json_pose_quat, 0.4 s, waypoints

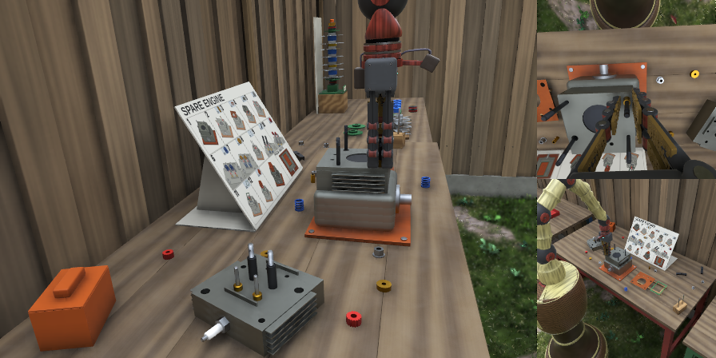R 491 -7 157, -1 0 -100, -1 100 0, 20. Base. Camera 446 755 381, 32 -89 -33, -95 -31 -7
{"arm": {"position": [0.491, -0.007, 0.157], "rotation": [0.004, 0.003, -1.000, 0.000], "gripper": 0.020}, "base": [0.000, 0.000, 0.000]}

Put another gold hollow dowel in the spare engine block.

{"arm": {"position": [0.491, -0.008, 0.236], "rotation": [0.003, 0.003, -1.000, -0.001]}}
